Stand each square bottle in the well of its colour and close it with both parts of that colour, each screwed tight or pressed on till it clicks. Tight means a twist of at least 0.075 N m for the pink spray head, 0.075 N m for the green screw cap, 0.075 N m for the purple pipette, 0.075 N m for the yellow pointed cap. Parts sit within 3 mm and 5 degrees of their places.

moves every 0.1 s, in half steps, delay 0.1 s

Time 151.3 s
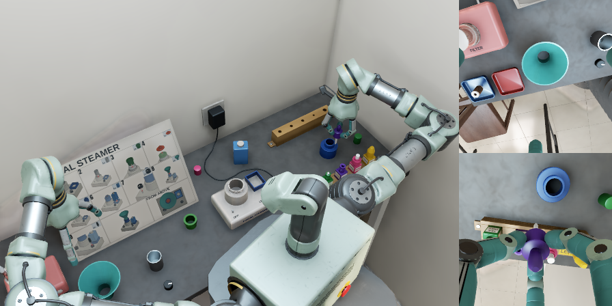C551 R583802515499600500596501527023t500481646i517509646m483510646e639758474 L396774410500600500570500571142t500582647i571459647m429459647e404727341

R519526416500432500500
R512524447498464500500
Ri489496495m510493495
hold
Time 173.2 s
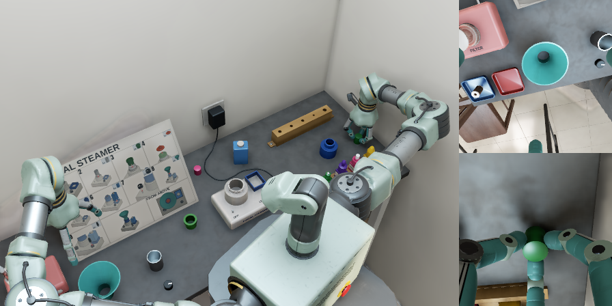C551 R608838542500600500600500492021t500481646i516509646m484510646e634753481 L396774410500600500570500571142t500582647i571459647m429459647e404727341

hold
R497476494500498500500
R492456487500490500500
R479428469500466500500e522494474
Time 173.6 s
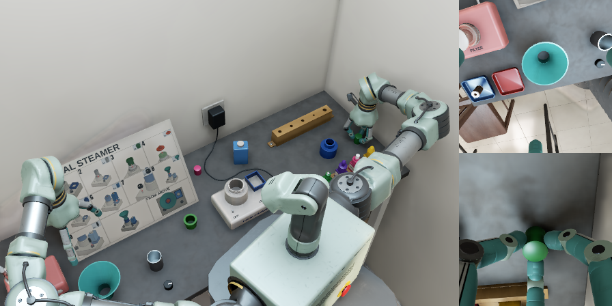C551 R608836542500600500600500492021t500481647i516509646m484510646e634752480 L396774410500600500570500571142t500582647i571459647m429459647e404727341

R467414444500436500500e533492466
R449406423500408500500e536492458
R439408406500390500500t500507497i491495496m508495496e532490458
R431414398500382500500t500508496i490495495m509494495
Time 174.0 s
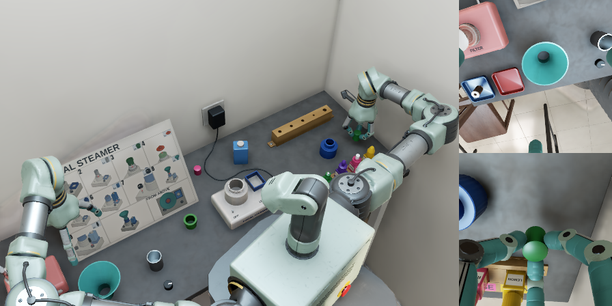C551 R603823534500600500596500527021t500481647i516509646m484510646e640751473 L396774410500600500570500572142t500582647i571459647m429459647e404727341

R428422390500378500500t500509496i489494495m510493495
R425430386500376498500
R423438383500376500500e508486487
R420452379498376500500e503492495
